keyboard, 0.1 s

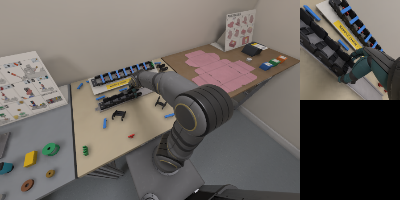R -103 494 454, 1 100 0, -45 1 89, 64, tips 12 1 105, 18 77 105, 3 77 105. Base. Head -27 52. Camera 1375, 0 78 62, 100 0 0

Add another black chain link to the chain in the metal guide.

> r4
